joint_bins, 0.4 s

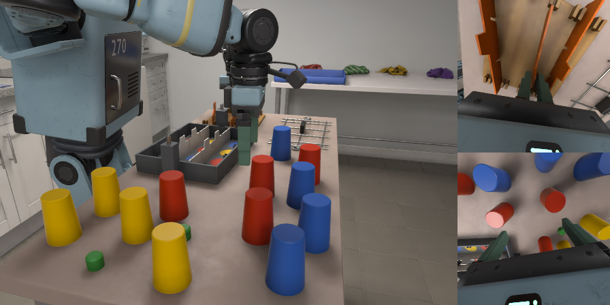R joints 110 58 -114 97 -85 76 -138, 458 -366 158, 0 0 -100, -8 -100 0, 110. L joints 107 54 -125 115 -98 62 -30, 376 281 68, 0 0 -100, 100 -3 0, 13. Torso joints 515. Base. Camera 483 -964 386, -10 92 -37, 99 10 -1

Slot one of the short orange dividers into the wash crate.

128 128 128 128 128 128 128 255 127 128 128 127 128 128 128 0 128 128 128 128
